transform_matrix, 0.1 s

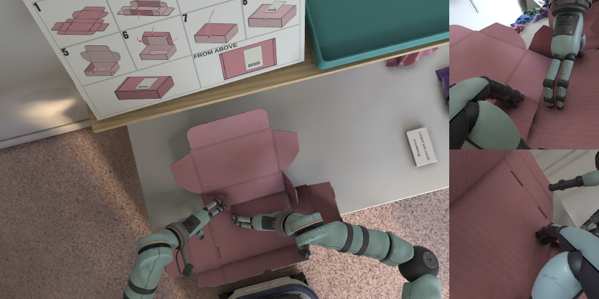R 551 -25 -3, 19 -3 -98, 22 98 1, 81, tips 13 -31 89, 18 110 90, 4 111 91. L 574 105 44, -17 -32 -93, -65 75 -13, 81, tips 12 10 103, 18 -89 104, 4 -89 105. Base. Camera 647 51 1184, 9 -2 -100, -25 -97 0
right matrix: -0.956 0.221 0.192 0.551 0.218 0.975 -0.033 -0.025 -0.195 0.011 -0.981 -0.003; gripper: 0.081; thumb: 0.013 -0.031 0.089; index: 0.018 0.110 0.090; middle: 0.004 0.111 0.091
left matrix: -0.738 -0.652 -0.174 0.574 -0.585 0.746 -0.318 0.105 0.337 -0.132 -0.932 0.044; gripper: 0.081; thumb: 0.012 0.010 0.103; index: 0.018 -0.089 0.104; middle: 0.004 -0.089 0.105
base: 0.000 0.000 0.000

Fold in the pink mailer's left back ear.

right matrix: -0.957 0.221 0.187 0.551 0.217 0.975 -0.040 -0.026 -0.191 0.002 -0.982 -0.010; thumb: 0.017 -0.030 0.090; index: 0.018 0.107 0.092; middle: 0.006 0.107 0.093
left matrix: -0.761 -0.639 -0.109 0.565 -0.561 0.733 -0.385 0.122 0.326 -0.232 -0.917 0.048; thumb: 0.013 0.011 0.104; index: 0.018 -0.090 0.104; middle: 0.004 -0.091 0.105
base: 0.000 0.000 -0.001
